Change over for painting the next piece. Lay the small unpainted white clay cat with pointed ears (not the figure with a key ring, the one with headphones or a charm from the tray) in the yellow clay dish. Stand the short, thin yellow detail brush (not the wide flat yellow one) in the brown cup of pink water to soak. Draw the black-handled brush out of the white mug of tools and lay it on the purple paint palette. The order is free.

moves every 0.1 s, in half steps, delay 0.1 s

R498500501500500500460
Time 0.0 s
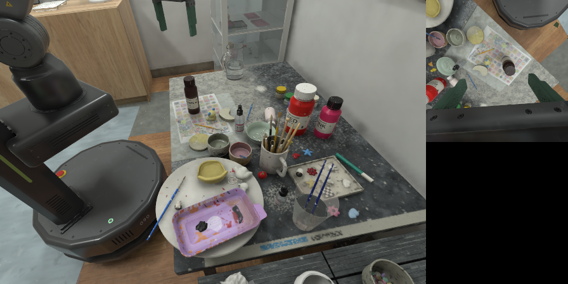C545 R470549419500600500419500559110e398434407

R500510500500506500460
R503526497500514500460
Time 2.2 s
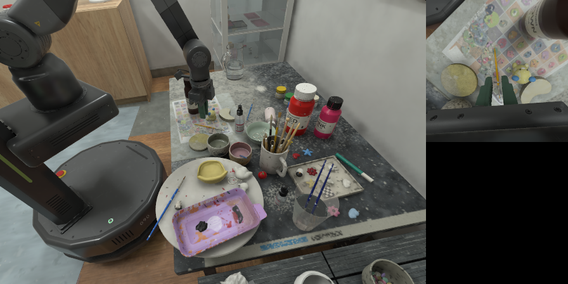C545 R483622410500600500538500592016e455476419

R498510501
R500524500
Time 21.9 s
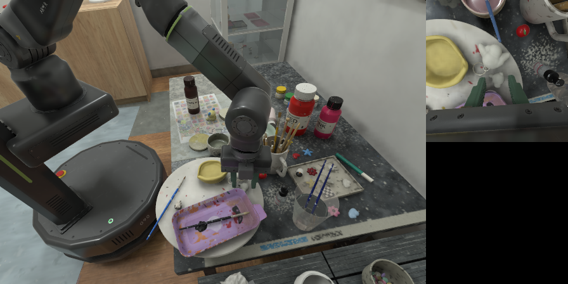C545 R512619327500600500599500490039e461491363

R500508500
hold
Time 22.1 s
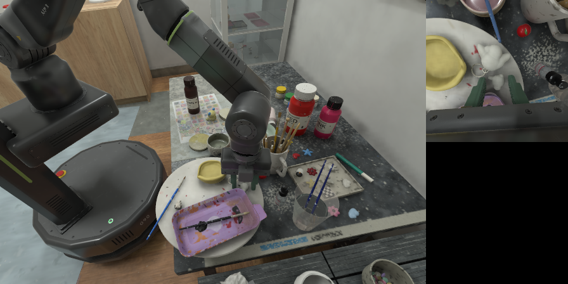C545 R512620327500600500599500490039e462492362

R498500501
R498498501502500499495
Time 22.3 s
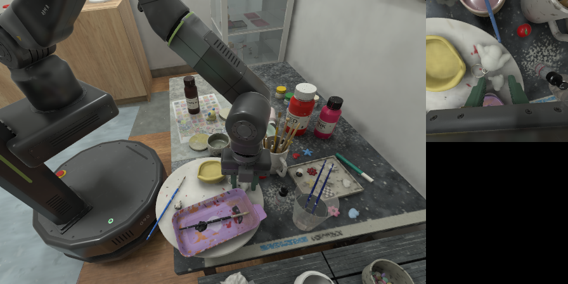C545 R512620327500600500599500490039e462492362

hold
R500498500500500500500
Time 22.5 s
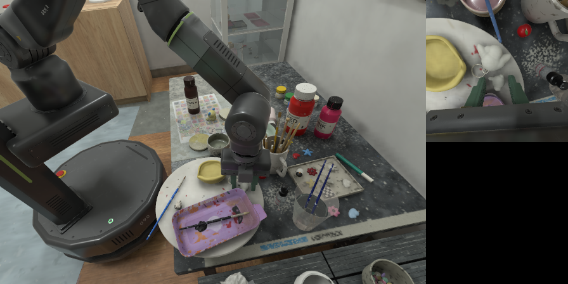C545 R512620327500600500599500490039e462492362

hold
R499500502500500500495
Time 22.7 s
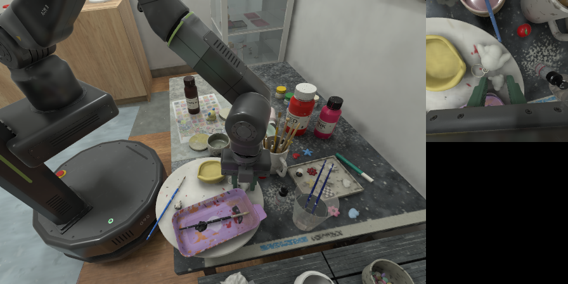C545 R512620327500600500599500490034e462492362

hold
R498498501500500500495
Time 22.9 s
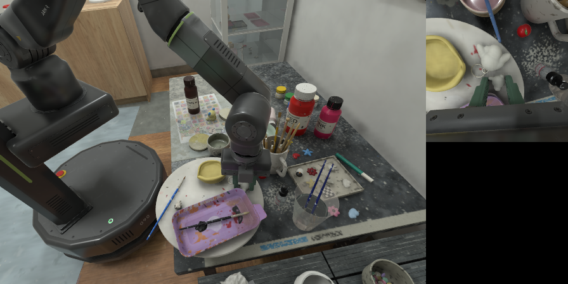C545 R512620327500600500599500490029e462492362

hold
R500498500500500500495
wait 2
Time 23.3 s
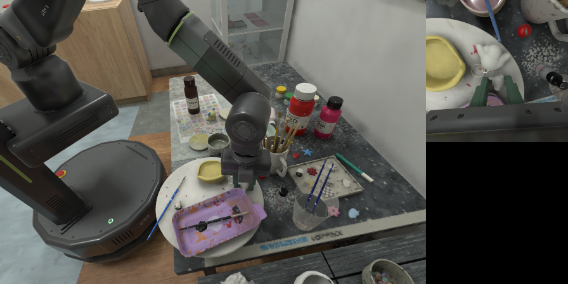C545 R512620327500600500599500490029e462492362

hold
R503492503
R510484506
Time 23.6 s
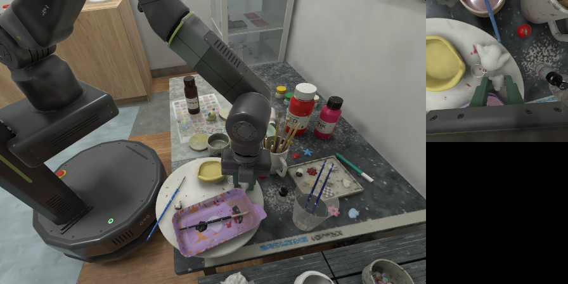C545 R512620327500600500599500490029e462492362

R512466507
R510450506
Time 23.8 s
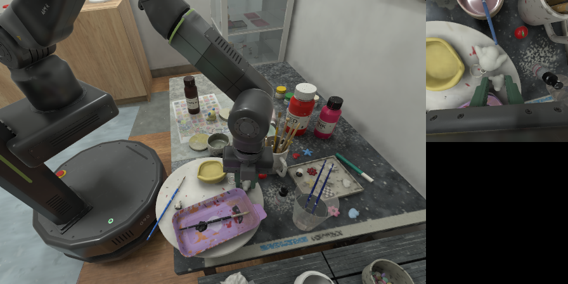C545 R514617328500600500599500490029e461490363

R496440509
R477442515
